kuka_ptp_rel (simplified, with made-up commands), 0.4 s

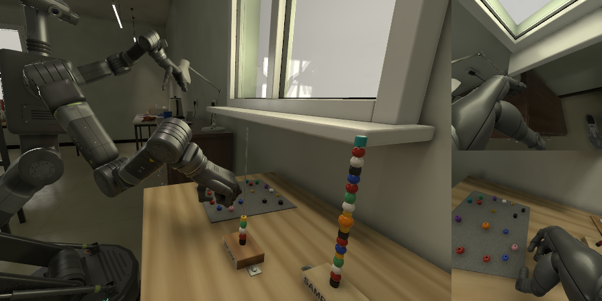R joints 24 25 73 94 24 -102 -24, 309 -644 53, 18 25 -95, 81 -59 0, 17, tips 17 24 107, 17 69 108, 7 43 74, -10 41 65, -22 40 58. L joints 116 3 -80 82 73 -97 77, 496 -86 362, 0 0 -100, -100 0 0, 96, tips 15 12 123, 21 -106 124, 4 -106 125, -13 -107 122, -28 -104 102. Torso joints 243. Camera -2 -1010 315, 65 72 -25, 74 -67 2

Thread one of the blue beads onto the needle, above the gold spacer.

R: PTP_REL {A1 5.52, A2 -3.51, A3 -8.54, A4 -4.06, A5 -5.78, A6 7.14, A7 3.93}
R: SET_ring({ring_x 0.0, ring_y -1.0, ring_z 0.3})
R: SET_little({little_x -0.3, little_y -0.8, little_z 0.9})
